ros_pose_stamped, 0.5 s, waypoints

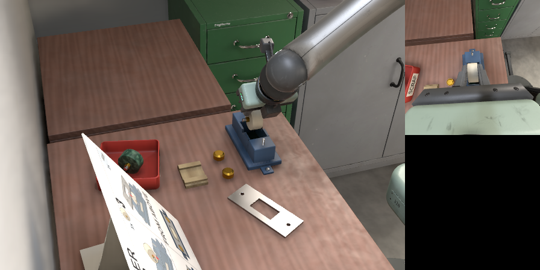R 432 -206 103, 1 -61 -79, -100 -1 0, 23. Camera 807 679 774, -22 -76 -61, -96 28 0
pose: {position: {x: 0.4324, y: -0.2064, z: 0.1032}, orientation: {x: 0.670, y: -0.667, z: 0.231, w: 0.228}}
gripper: {position: 0.0230}

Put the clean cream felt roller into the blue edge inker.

pose: {position: {x: 0.4317, y: -0.2067, z: 0.0740}, orientation: {x: 0.671, y: -0.667, z: 0.231, w: 0.228}}
gripper: {position: 0.0014}
